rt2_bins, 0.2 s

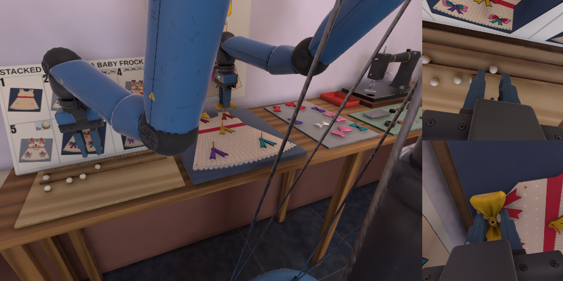R 592 -51 62, 0 0 -100, -100 4 0, 24. L 424 431 61, 0 -1 -100, -4 -100 1, 24. Base. Camera -182 334 389, 80 -33 -50, -39 -92 -1

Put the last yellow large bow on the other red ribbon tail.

0 128 129 125 128 128 128 255 128 128 128 128 128 128 191 128 128 128
